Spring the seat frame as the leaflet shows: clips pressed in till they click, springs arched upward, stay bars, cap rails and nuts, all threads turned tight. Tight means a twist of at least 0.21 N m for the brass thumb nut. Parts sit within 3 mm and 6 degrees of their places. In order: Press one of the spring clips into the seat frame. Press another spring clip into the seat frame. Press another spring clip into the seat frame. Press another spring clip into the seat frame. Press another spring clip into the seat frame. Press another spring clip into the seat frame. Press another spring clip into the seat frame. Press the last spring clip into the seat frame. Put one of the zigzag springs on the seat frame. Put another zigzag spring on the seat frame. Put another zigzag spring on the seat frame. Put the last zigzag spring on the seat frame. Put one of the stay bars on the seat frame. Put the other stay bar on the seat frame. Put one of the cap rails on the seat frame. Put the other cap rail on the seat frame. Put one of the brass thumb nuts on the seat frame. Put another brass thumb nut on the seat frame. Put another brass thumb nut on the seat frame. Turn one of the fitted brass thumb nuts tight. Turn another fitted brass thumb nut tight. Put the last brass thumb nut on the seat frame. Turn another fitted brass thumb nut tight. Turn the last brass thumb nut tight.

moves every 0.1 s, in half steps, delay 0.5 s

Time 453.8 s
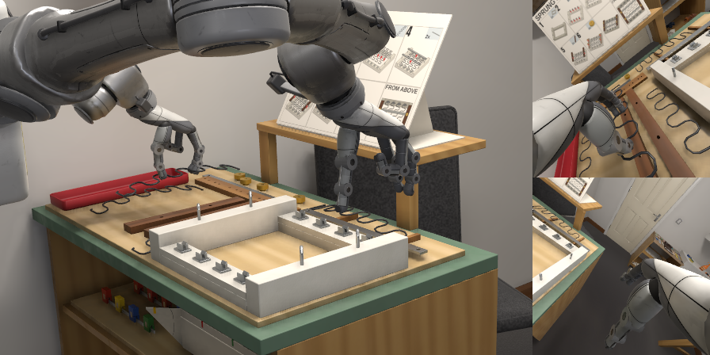C515 R531588549500600500581500559104t509490633i526612635m507613635r489543572e489512453 L450614692500600500419500442054t513485634i525415636m507415635r489455562e351535710

L563502410e604530469
L563500410e606522461
L562500412e602522456
L562500412e599520449
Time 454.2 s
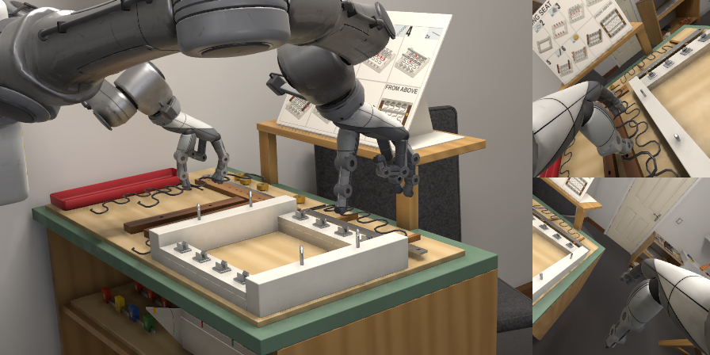C515 R531588549500600500581500559104t509490633i526612635m507613635r489543572e489512453 L464615673499600500419499442054t513485634i525415636m507415635r489454561e372541708

L562500412e595520444
L562500412e593518437
L562502412e587516433
L562502412e583516428
